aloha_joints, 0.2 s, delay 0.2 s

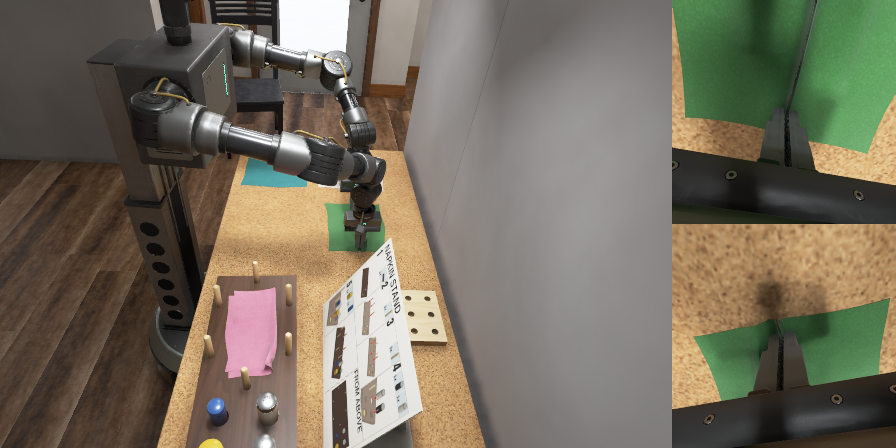R joints 82 5 -118 66 -61 4 57, 569 -105 13, 0 0 -100, -99 -12 0, 2. L joints 84 5 -124 74 -56 4 78, 545 97 13, 0 0 -100, -99 -11 0, 3. Torso joints 796. Base. Camera 493 -1096 934, 0 76 -65, 100 6 6
[1.471, 0.080, -2.157, 1.287, -0.976, 0.064, 1.369, 0.02, 1.423, 0.088, -2.061, 1.149, -1.057, 0.063, 0.994, 0.02, 0.796, 0.000, 0.000, 0.000]

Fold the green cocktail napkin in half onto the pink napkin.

[1.490, 0.101, -2.140, 1.328, -0.984, 0.056, 1.389, 0.00, 1.438, 0.107, -2.043, 1.189, -1.066, 0.054, 1.015, 0.00, 0.796, 0.000, 0.000, 0.000]
